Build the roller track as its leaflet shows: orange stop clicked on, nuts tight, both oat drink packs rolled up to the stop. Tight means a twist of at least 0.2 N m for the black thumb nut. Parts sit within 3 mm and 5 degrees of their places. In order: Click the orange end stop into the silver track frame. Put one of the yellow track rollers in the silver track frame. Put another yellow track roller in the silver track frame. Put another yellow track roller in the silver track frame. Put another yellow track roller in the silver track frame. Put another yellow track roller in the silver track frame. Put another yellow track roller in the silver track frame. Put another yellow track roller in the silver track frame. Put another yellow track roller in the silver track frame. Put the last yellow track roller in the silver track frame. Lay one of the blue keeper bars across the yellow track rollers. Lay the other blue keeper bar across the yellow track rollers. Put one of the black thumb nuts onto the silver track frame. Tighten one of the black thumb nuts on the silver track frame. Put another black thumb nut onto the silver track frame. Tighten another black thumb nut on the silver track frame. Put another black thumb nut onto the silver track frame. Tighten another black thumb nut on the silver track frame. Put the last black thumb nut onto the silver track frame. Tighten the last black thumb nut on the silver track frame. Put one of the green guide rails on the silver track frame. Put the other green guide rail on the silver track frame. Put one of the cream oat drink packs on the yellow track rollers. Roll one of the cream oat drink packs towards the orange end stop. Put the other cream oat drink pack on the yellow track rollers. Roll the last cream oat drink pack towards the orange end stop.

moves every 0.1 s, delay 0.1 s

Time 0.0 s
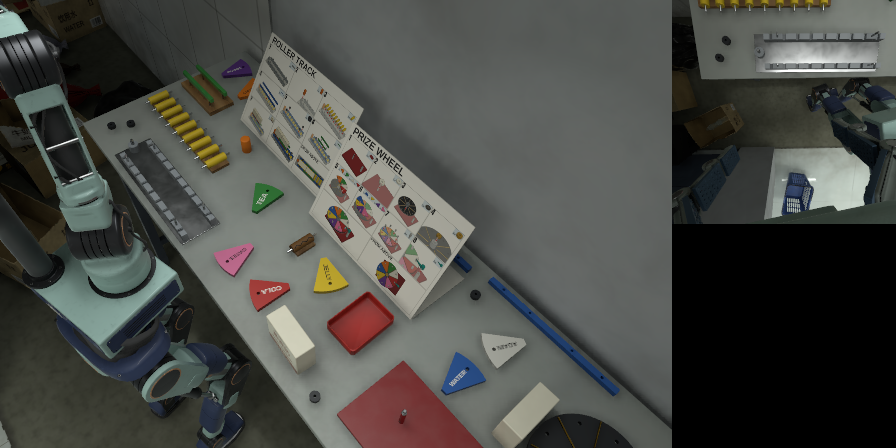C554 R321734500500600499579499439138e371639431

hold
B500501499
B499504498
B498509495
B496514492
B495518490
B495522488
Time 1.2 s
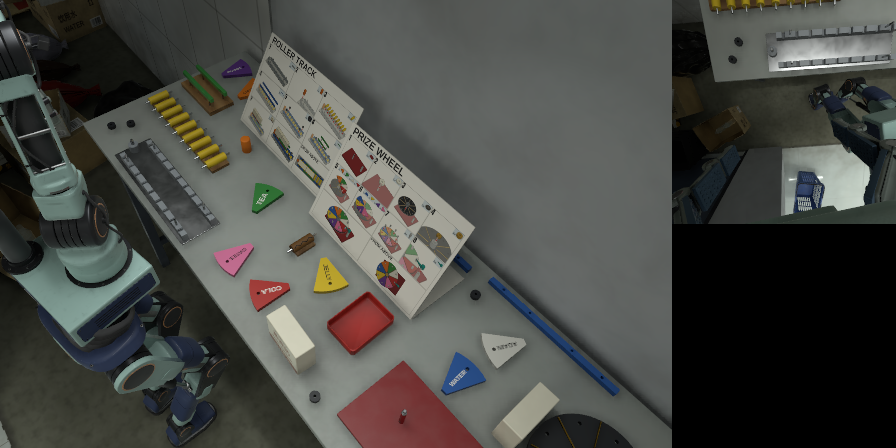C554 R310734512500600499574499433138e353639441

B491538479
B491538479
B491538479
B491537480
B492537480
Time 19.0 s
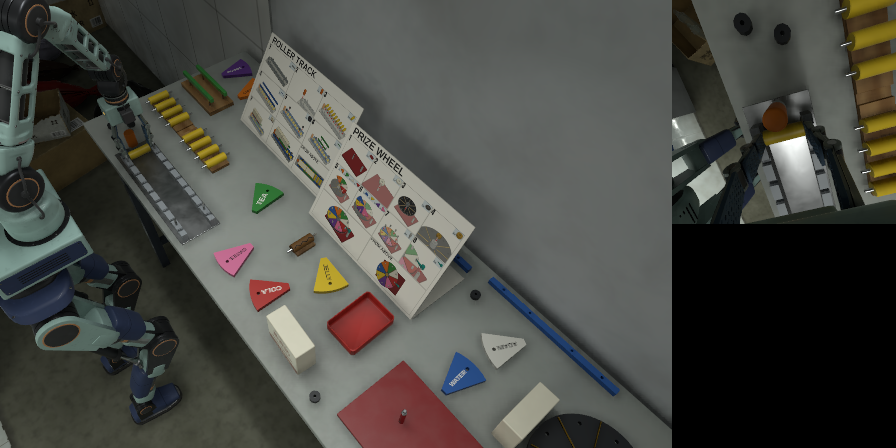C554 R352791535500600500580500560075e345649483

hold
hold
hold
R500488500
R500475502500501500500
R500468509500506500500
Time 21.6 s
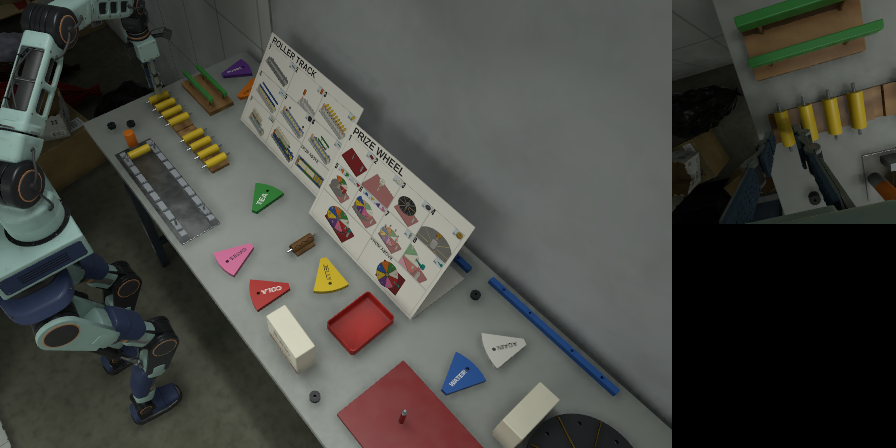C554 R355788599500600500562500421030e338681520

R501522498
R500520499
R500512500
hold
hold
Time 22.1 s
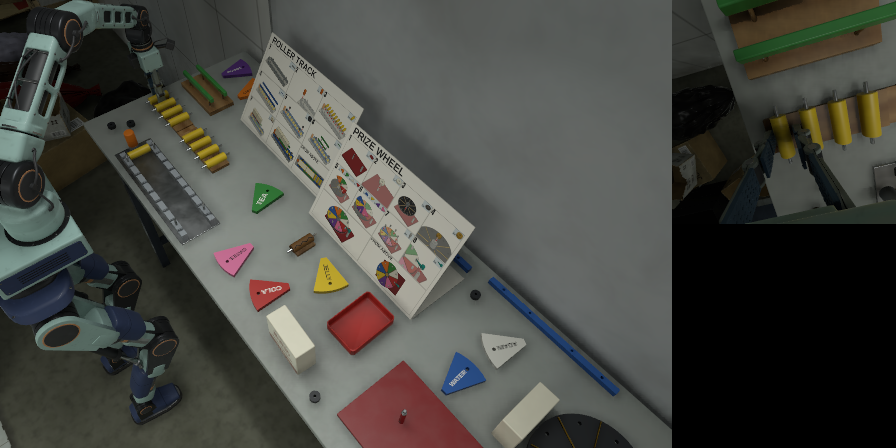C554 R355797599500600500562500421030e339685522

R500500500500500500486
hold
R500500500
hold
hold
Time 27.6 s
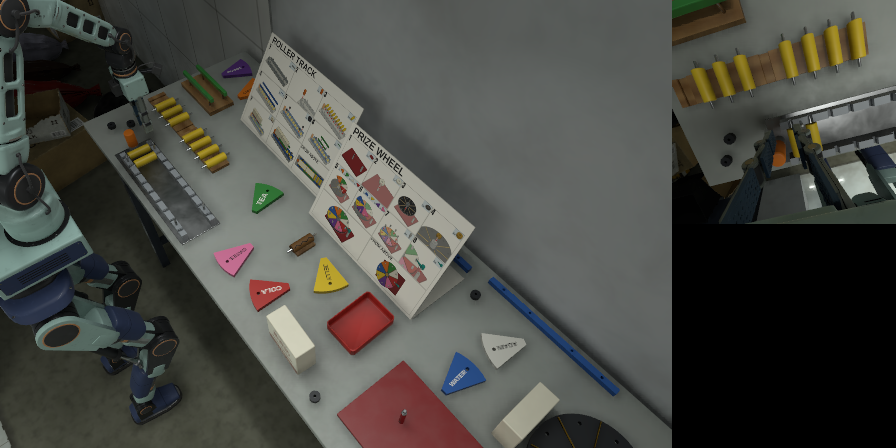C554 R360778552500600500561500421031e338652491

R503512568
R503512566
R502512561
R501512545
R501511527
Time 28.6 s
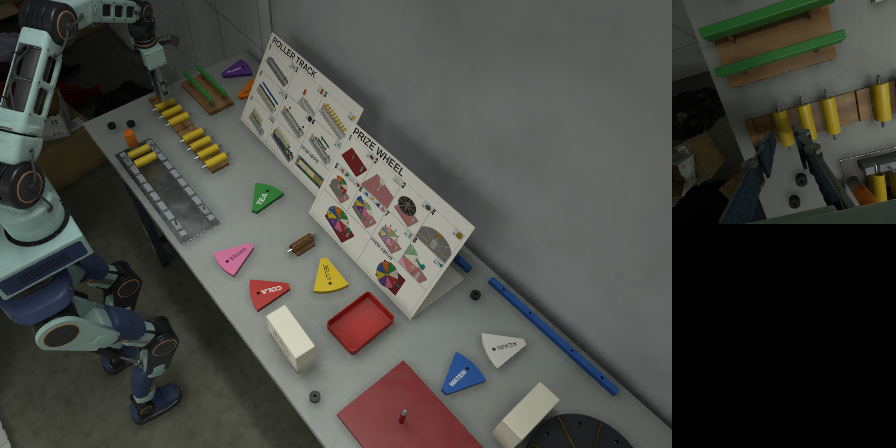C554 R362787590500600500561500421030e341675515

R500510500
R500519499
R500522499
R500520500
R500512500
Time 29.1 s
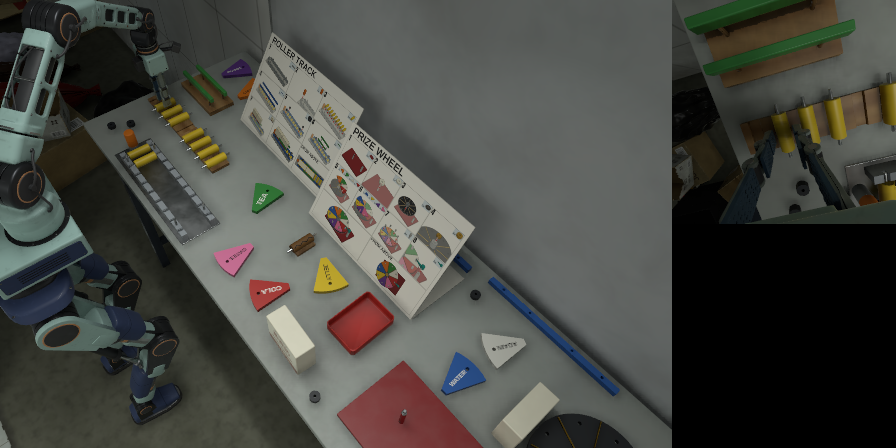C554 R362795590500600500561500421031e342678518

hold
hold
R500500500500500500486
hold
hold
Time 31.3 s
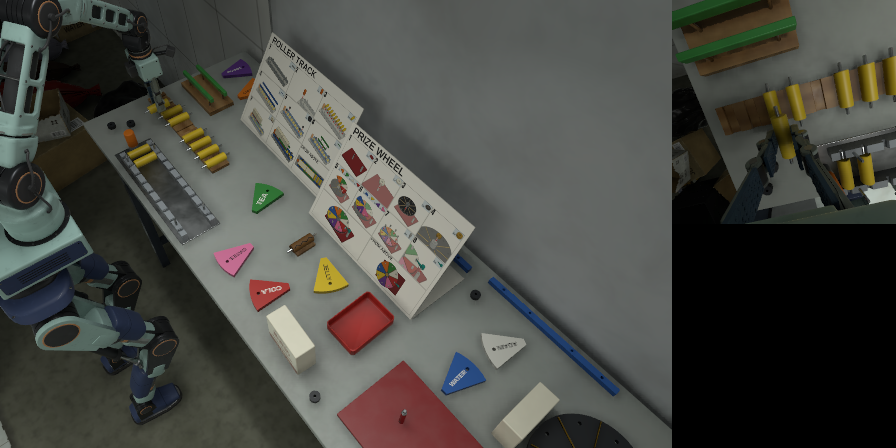C554 R363782566500600501561501421023e340658499

R504493430
R504496433
R504499435
R503508440
R503517448
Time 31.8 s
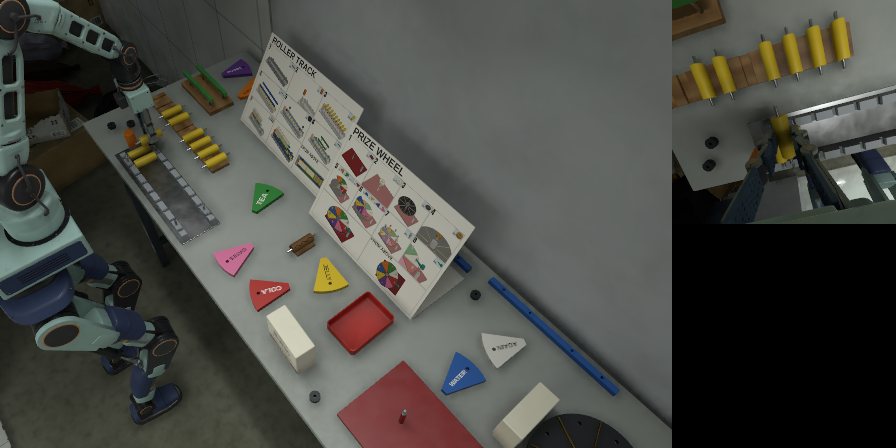C554 R365781530500600501561501421023e337644478

R502521464
R501520477
R501512489
R500504496
hold
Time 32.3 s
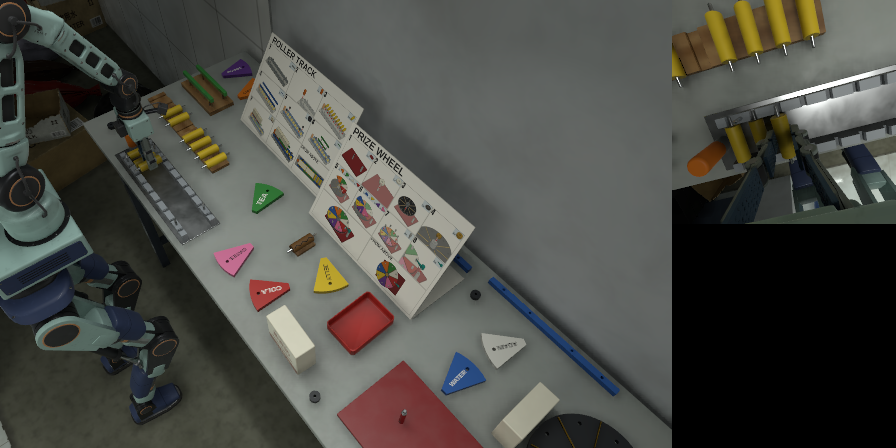C554 R365789519500600500561500421023e340645477

hold
hold
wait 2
R501500501
hold
hold
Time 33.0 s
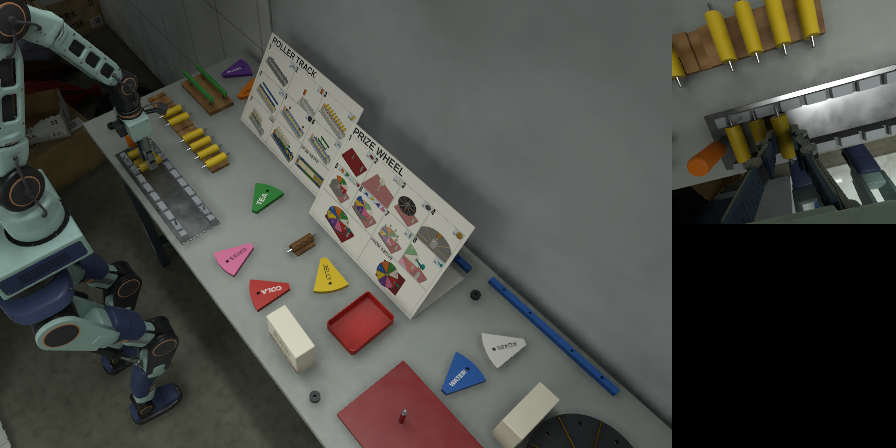C554 R365789519500600500561500421023e340645477

hold
R500506499
R500511499500501500500
R500513499
R499510500
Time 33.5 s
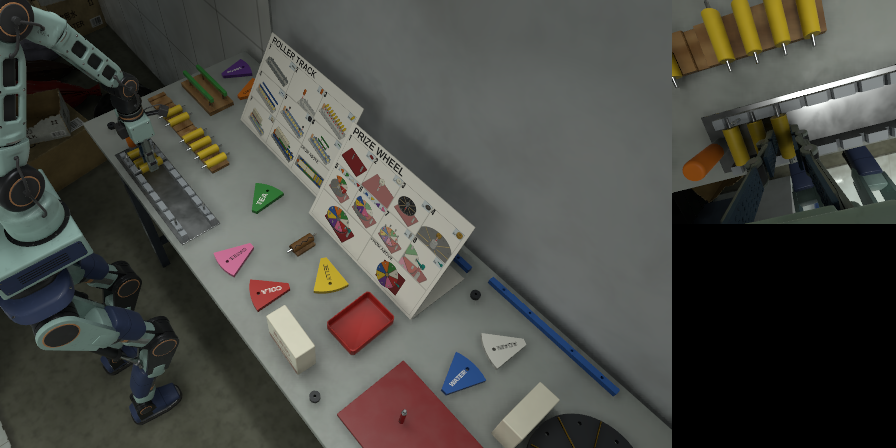C554 R366792519500600500560500420023e342646480

R500505500
R500502500
hold
hold
R500500500500500500510
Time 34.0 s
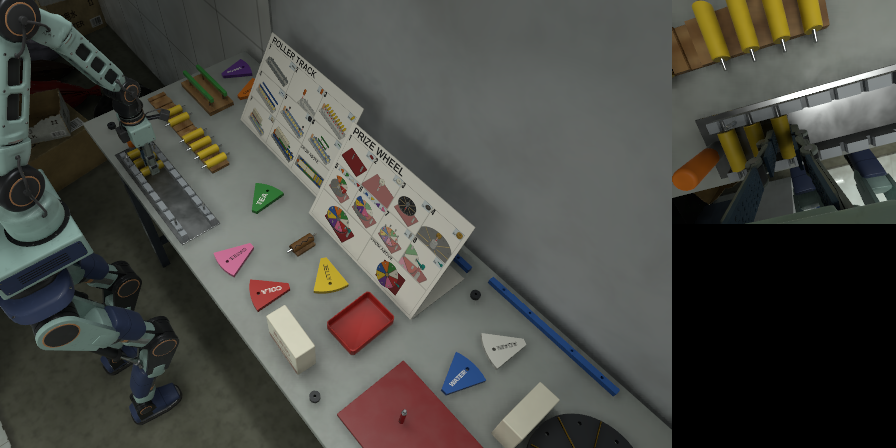C554 R365794519500600500560500420023e342647481

R500500500500500500507
hold
hold
hold
hold
R500488501
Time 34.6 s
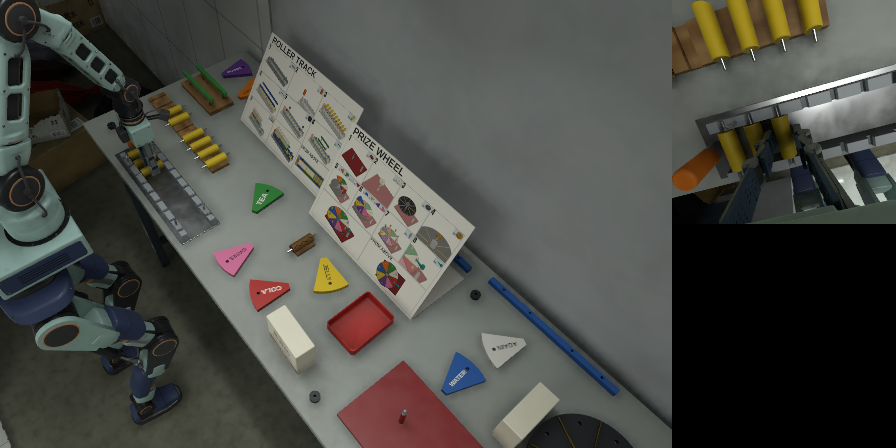C554 R365794519500600500560500420030e342647481

R500476505
R500471517
R501475532
R503484548
R503494557
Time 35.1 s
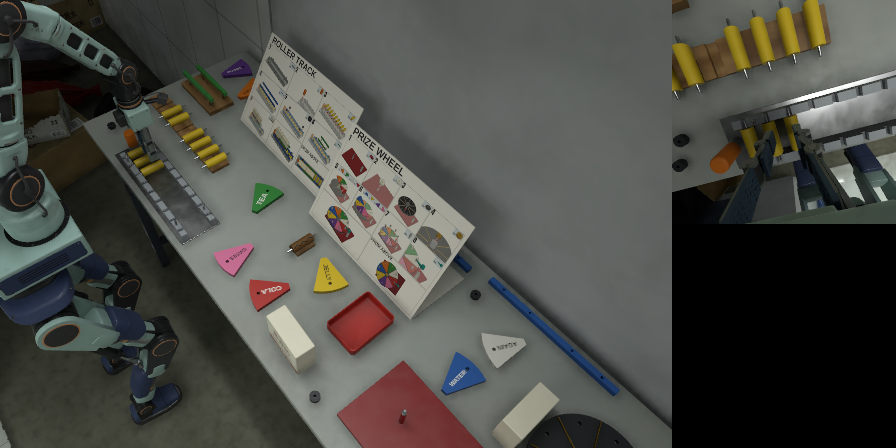C554 R366782529500600500560500420030e338646480

R503500562500499500500
R502503562
R502505561
R503505561
R503505557
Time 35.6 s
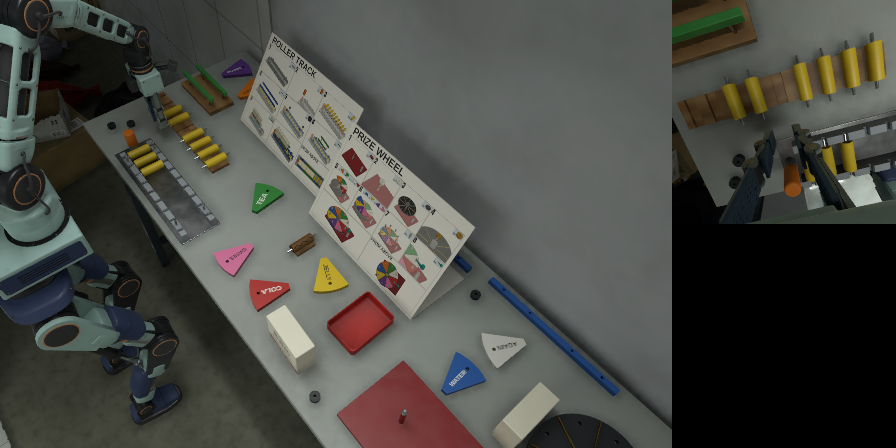C554 R368783562500600499561499421030e342659500

R503506551
R502508536
R501509520
R501505508
hold
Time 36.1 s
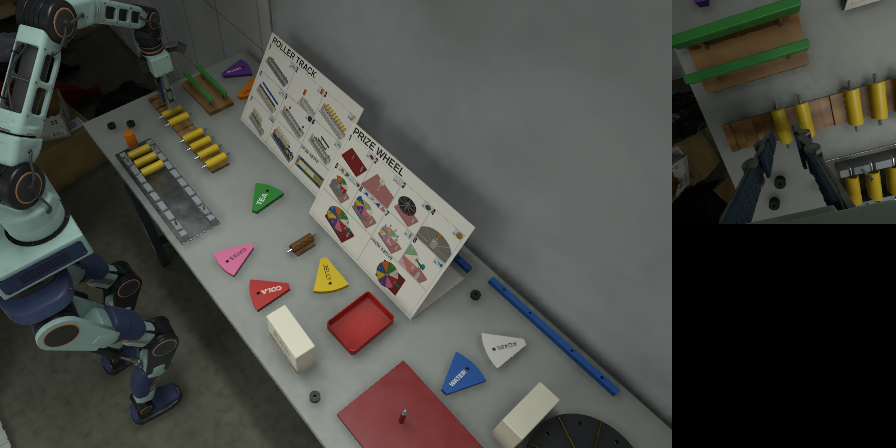C554 R369787582500600499561499421030e344670511

R500500500
hold
R500502500
R500510499
R500519499
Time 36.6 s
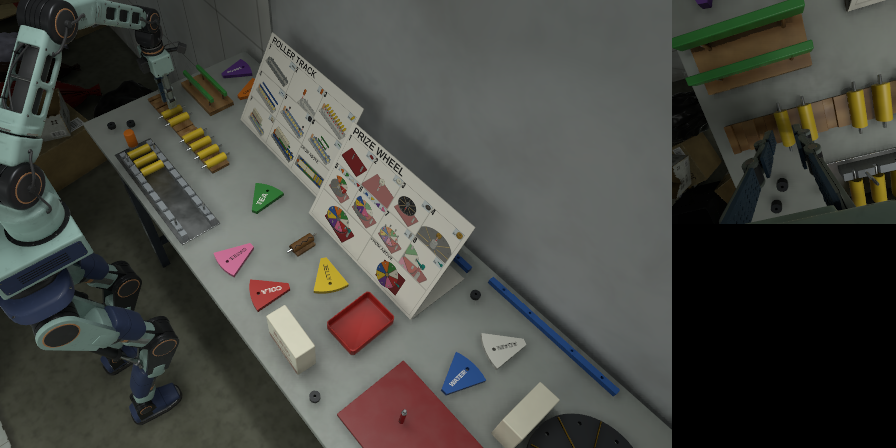C554 R369788582500600500561500421030e344671511

R500522499
R501519500
R500511500
R500504500
R500500500
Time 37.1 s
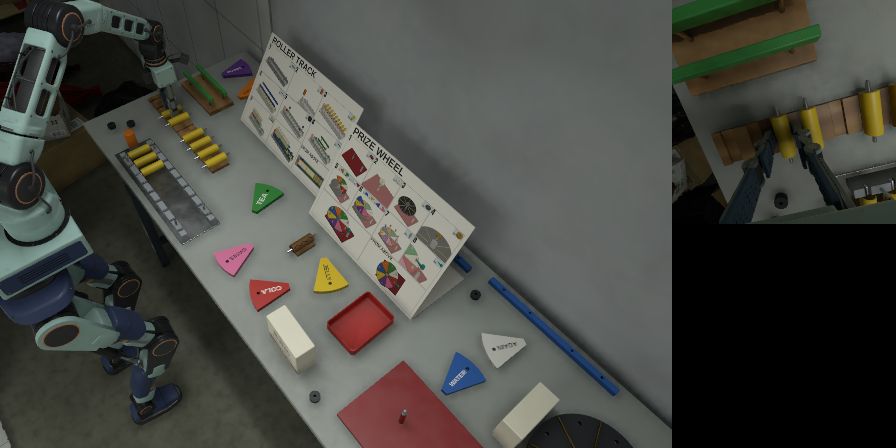C554 R369796581500600500561500421030e345674514

hold
R500500500500499500486
R500500500
R500500500500500500500
hold
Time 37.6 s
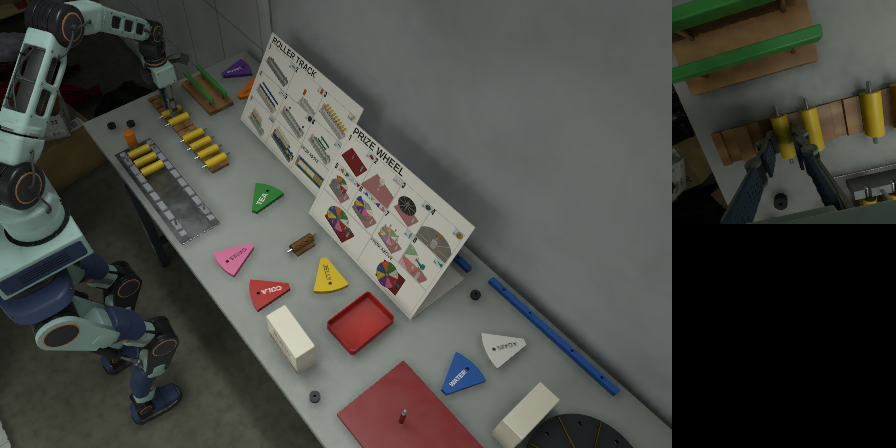C554 R369796581500600500561500421024e345674513

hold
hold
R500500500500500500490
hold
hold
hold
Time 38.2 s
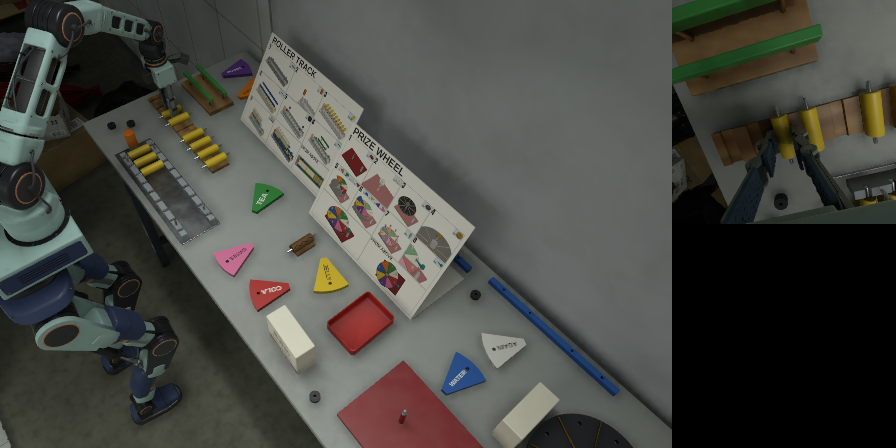C554 R369797581500600500561500421023e345674513

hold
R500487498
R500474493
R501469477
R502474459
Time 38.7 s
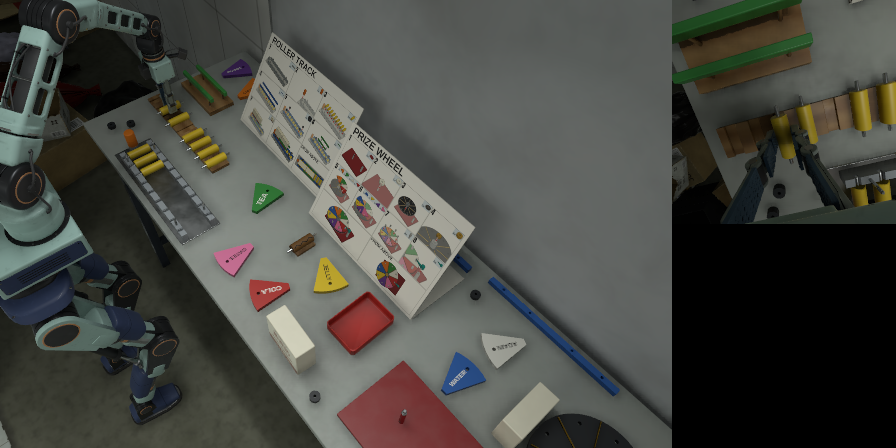C554 R369788577500600500561500421024e344667508

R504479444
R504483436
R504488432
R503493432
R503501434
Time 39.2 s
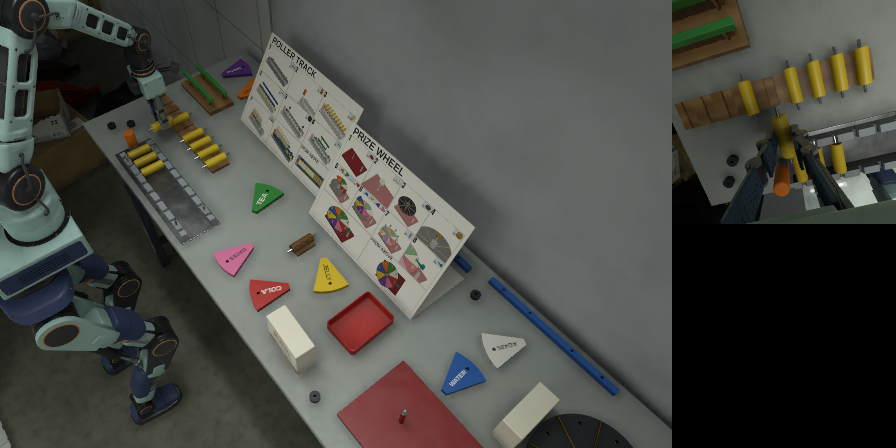C554 R370780544500600501561501421024e341649485

R504508439
R504513439
R503514443499501500500
R502516457
R501516476
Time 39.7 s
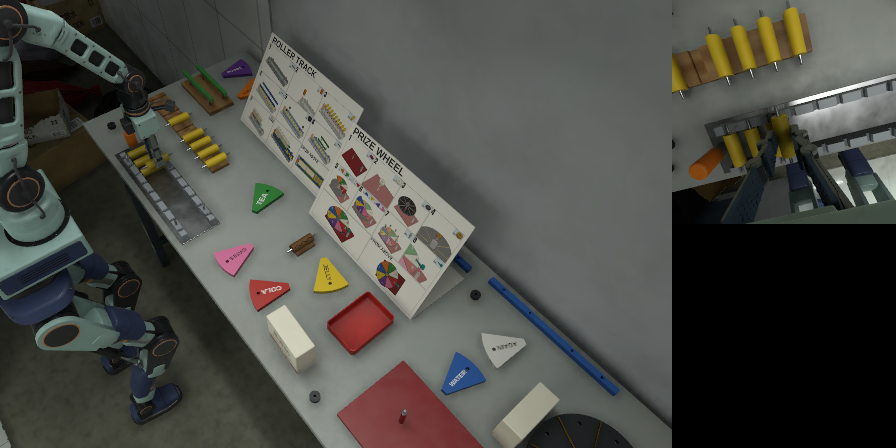C554 R372786513500600501561501420023e341643472

R501511489
hold
hold
hold
R500506500
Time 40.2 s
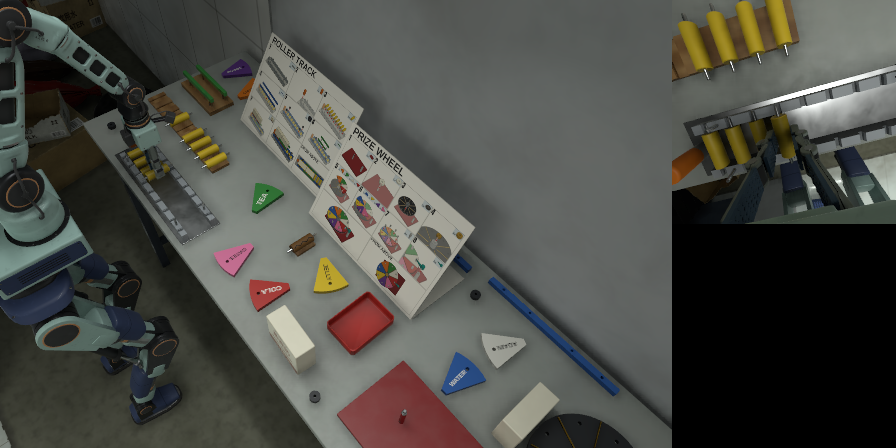C554 R372789511500600500561500421023e342644473

R499511499
R499512499
R500509499
R500506500
R500502500
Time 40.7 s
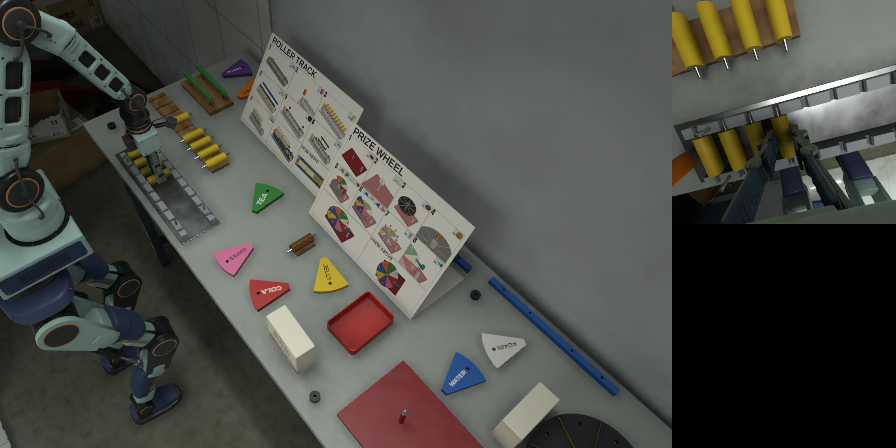C554 R372794510500600500561500420023e345646477

hold
hold
R500501500500500500510
R500501500500500500506
hold
hold
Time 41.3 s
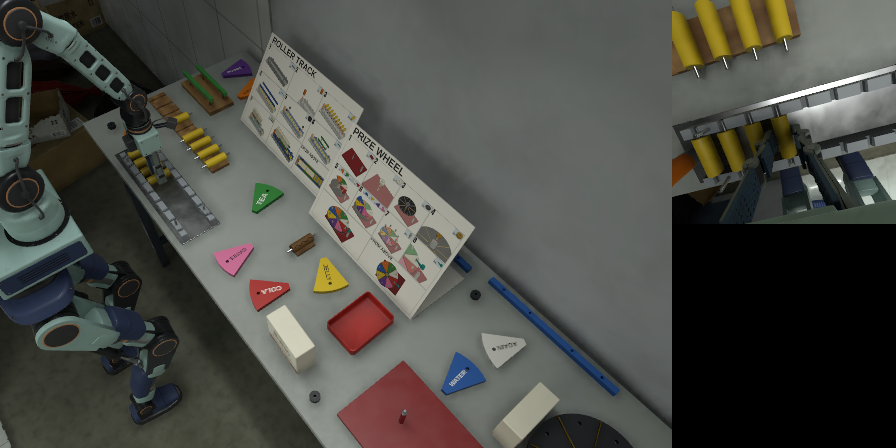C554 R372794510500600500561500421030e345646477

hold
hold
R500489501
R500478505
R501476517
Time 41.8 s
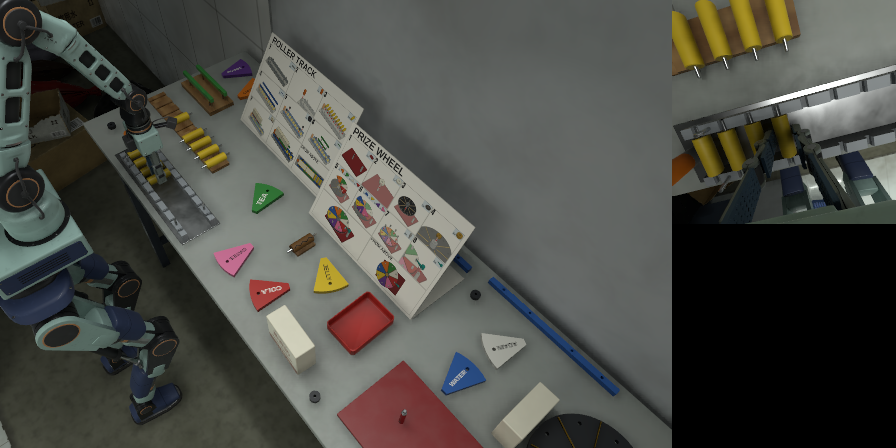C554 R372791511500600500561500421030e342644474

R502482531
R503487547
R503489557
R503494562
R503499561
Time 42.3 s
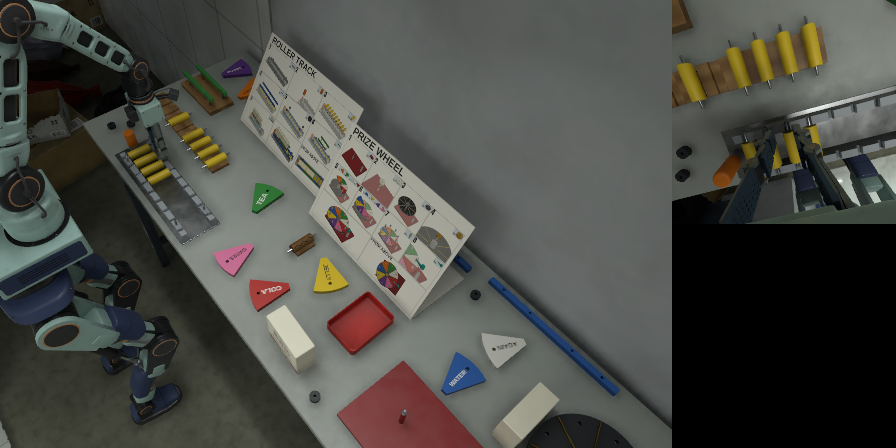C554 R373782533500600500561500420030e342648483

R503503562
R503505561
R503506558501499500500
R503506550
R502507535
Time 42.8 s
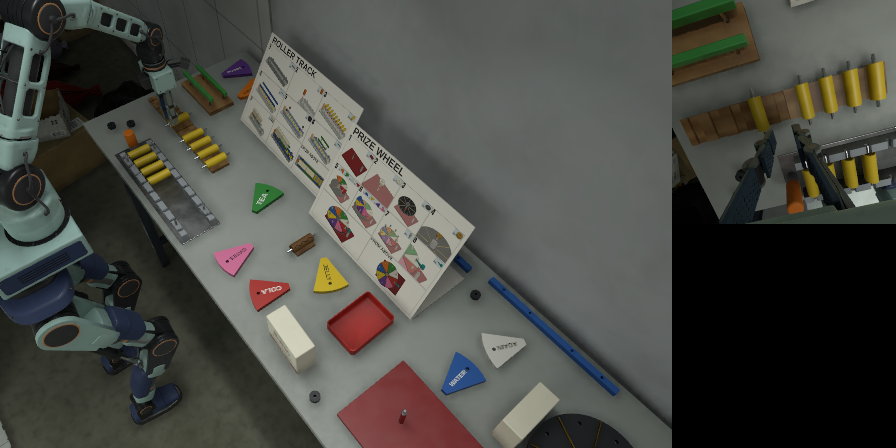C554 R375784565499600499561499421030e346663502

R501508521
R501506509
hold
hold
hold
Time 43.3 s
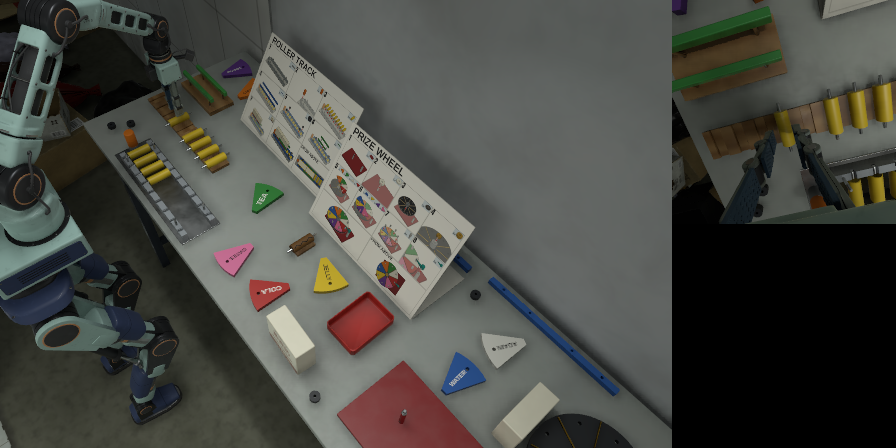C554 R376787573500600500561500421030e347667506

hold
hold
R500500499
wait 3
R500509499
R500519499
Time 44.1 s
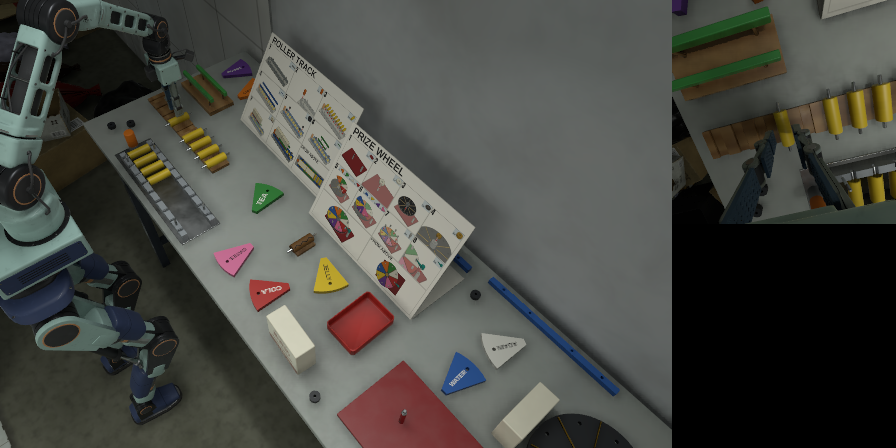C554 R376787573500600500561500421030e347667506

R500523500
R500520500
R500511500
hold
R500500500
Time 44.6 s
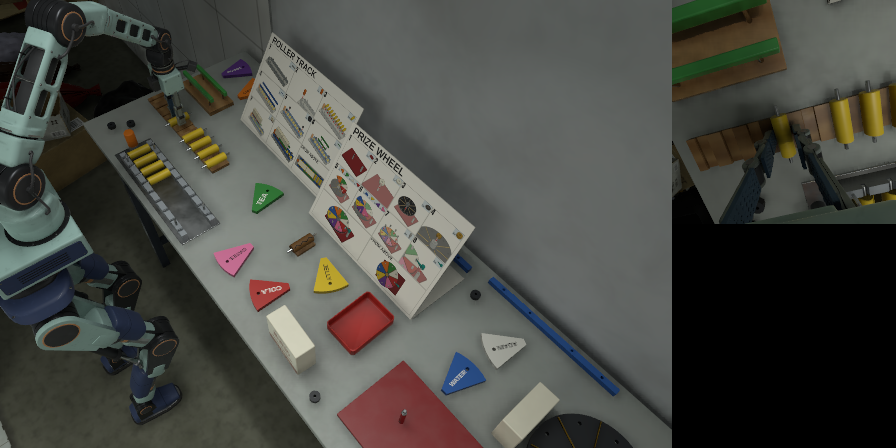C554 R376797572500600500561500421030e349671509

R500500500500500500487
hold
hold
hold
hold
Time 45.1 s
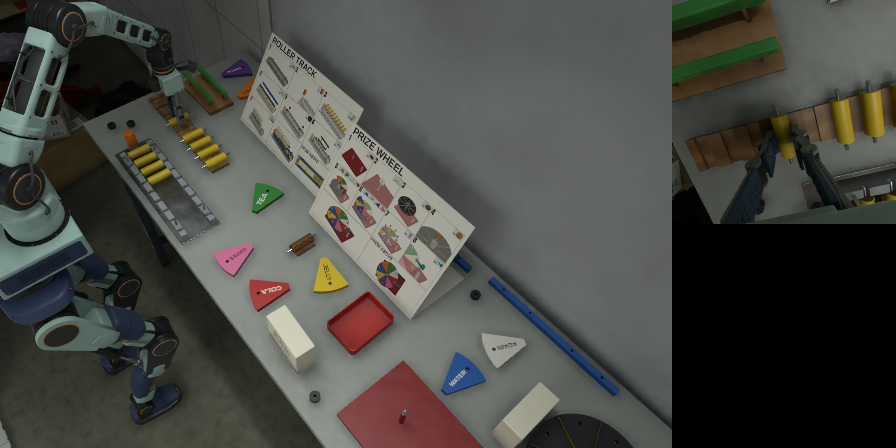C554 R376797572500600500561500421024e349671509

hold
R500500500500500500490
hold
hold
hold
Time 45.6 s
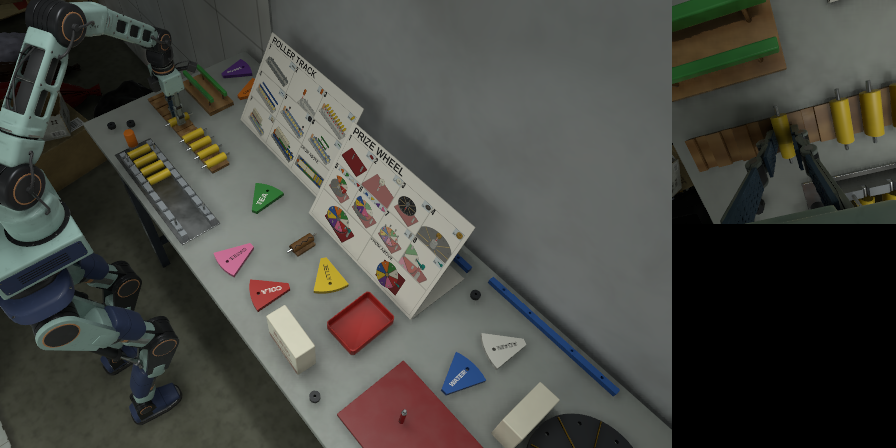C554 R376797572500600500561500421023e349671509

hold
R500487498
R500475494
R501470478
R502475461
R503480446
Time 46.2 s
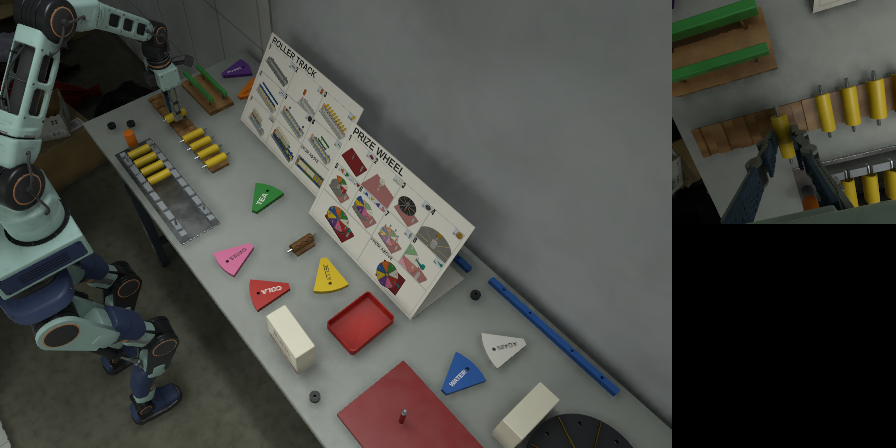C554 R376786563500600501561500421023e346660500

R503488438
R503495435
R503499434499501500500
R503501432
R502502434
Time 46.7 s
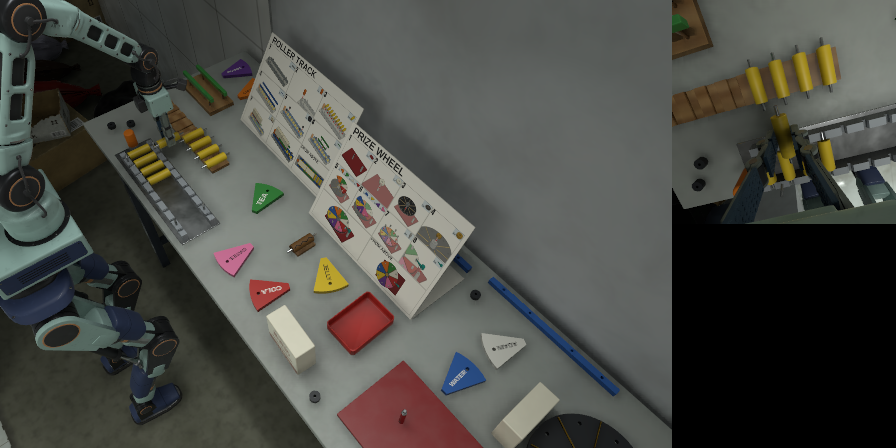C554 R377782528501600501561501420023e343646479

R502506436
R502511442
R502514459
R501515476
R501510490
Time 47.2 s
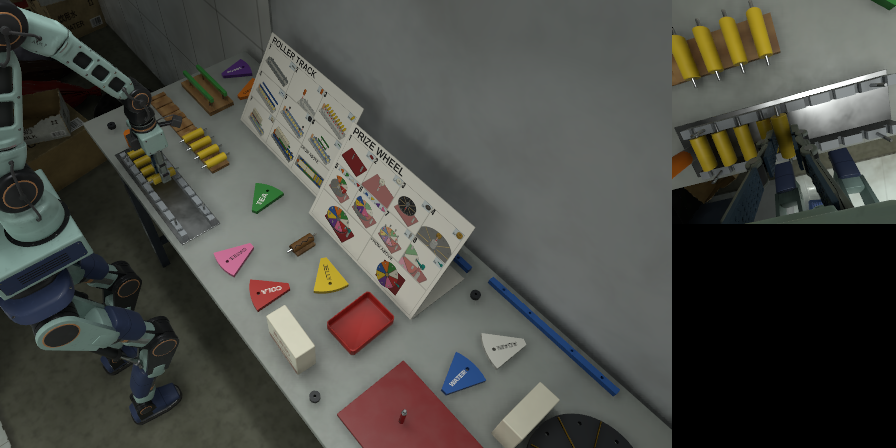C554 R378788503500600501561501420023e344643469

hold
hold
hold
hold
hold
R500506500
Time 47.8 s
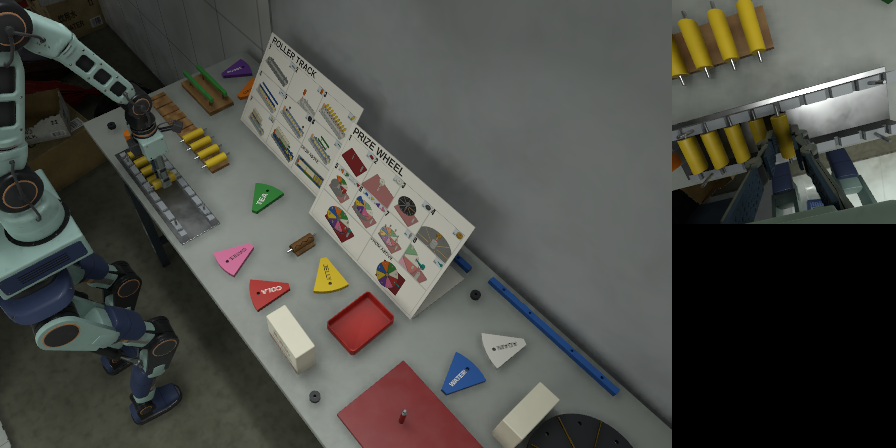C554 R378789502500600500561500421023e344643469

R500511500
R500512500
R500510500
hold
hold
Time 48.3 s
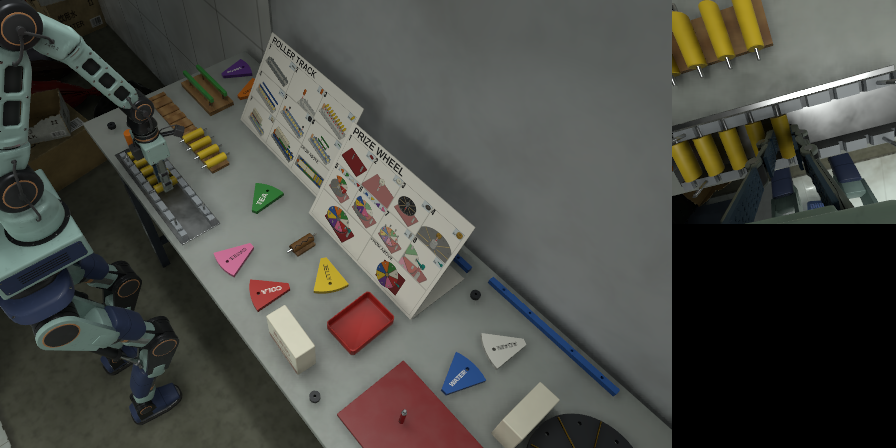C554 R378794502500600500561500420023e348646473

R500500500
hold
R500500500500500500510
R500500500500500500507
hold
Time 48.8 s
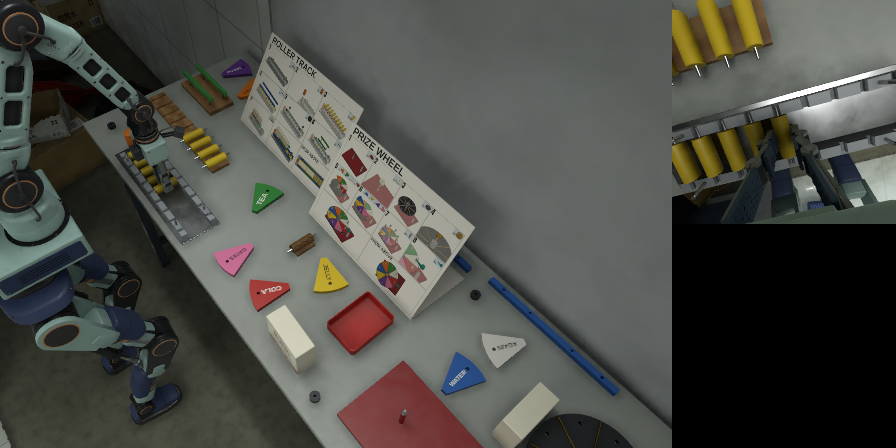C554 R378794502500600500561500420031e348646473

hold
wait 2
R500488501
R501477506
R504477519
R507485535
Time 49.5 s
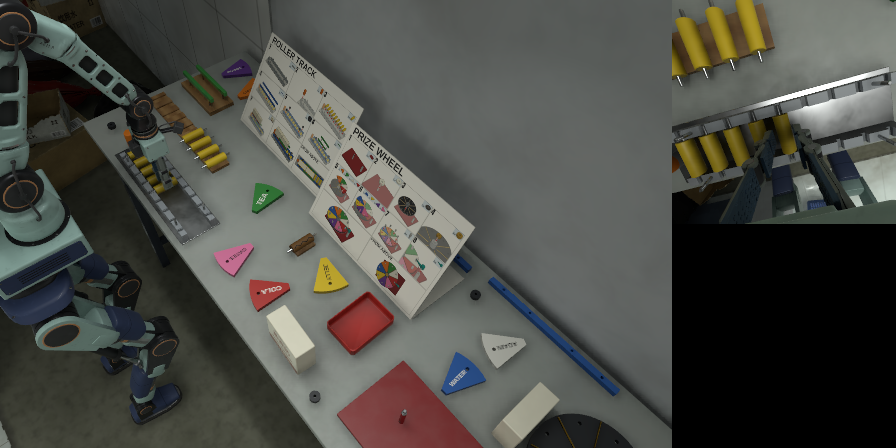C554 R378788504500600500561500420030e344643470

R511492551
R513496560
R514498564
R513500565501499500500
R512501560
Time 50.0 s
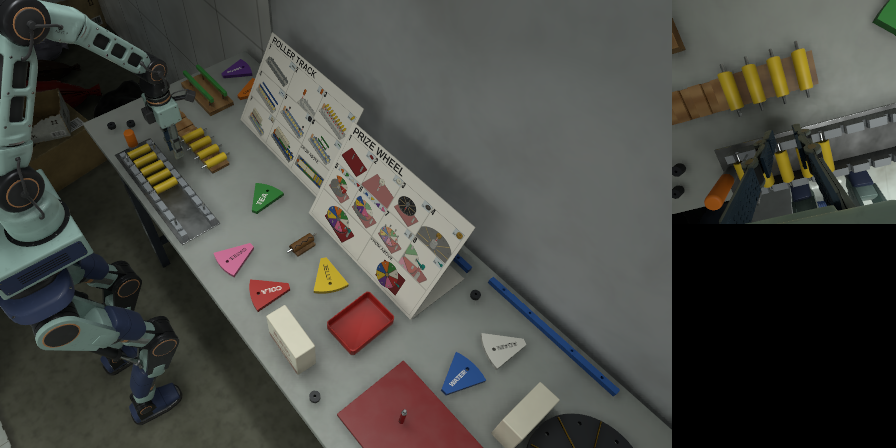C554 R385784533500600499561500421030e349652486

R511502554
R508505539
R505508523
R503506510
hold
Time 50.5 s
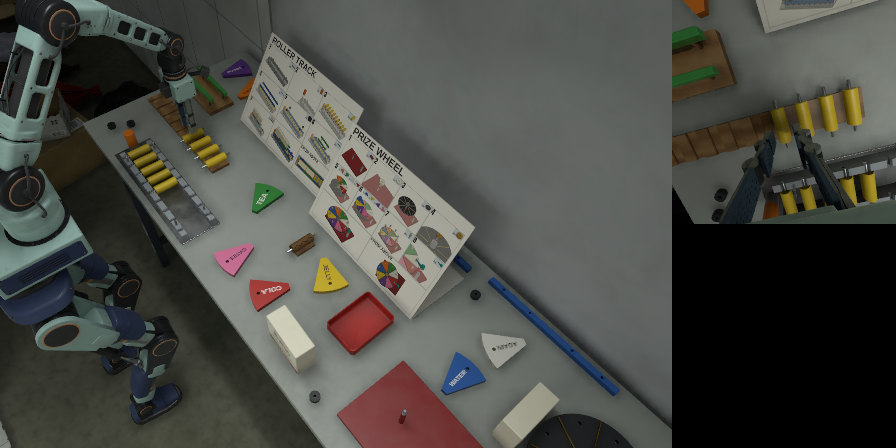C554 R390787554500600499561500421030e353661497

hold
hold
R500509500500500500500
R500519499
R500523499
